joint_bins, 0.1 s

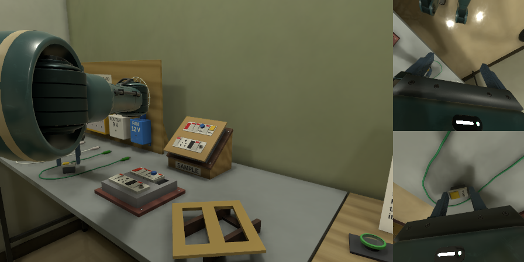R joints 84 11 -90 74 85 -87 -135, 512 -11 819, 0 1 -100, 30 -95 -1, 48. L joints 115 46 -81 128 -60 100 -95, 296 149 1028, 0 0 -100, 0 100 0, 110. Torso joints 303. Base. Camera -327 -431 1116, 97 -1 -22, -1 -100 0

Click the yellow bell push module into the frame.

128 128 128 127 128 128 128 29 128 128 128 128 128 128 128 255 128 128 128 128
